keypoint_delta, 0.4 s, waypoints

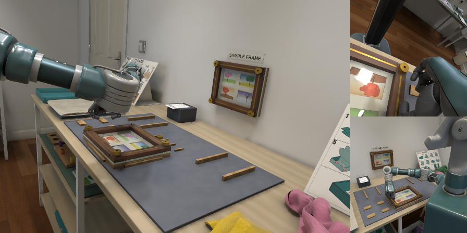R -241 308 947, 0 100 1, -93 0 -37, 27, tips 16 17 108, 16 74 108, 6 44 74, -10 40 66, -21 39 60. Base. Camera 1188, 3 27 96, 100 -10 0

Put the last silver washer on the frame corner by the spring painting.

R543489513490499481508499518t501509499i501490498m500500500r500500500l500500499 B500500500
